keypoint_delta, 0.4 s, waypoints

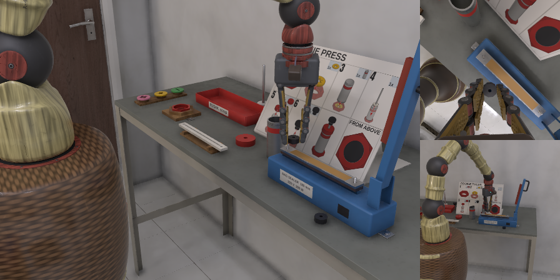R 178 417 968, 1 100 1, 98 0 -18, 25. Base. Camera 1385, -1 40 91, 100 3 0

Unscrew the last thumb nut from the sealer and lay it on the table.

R501522441513499511487499487 B500500500
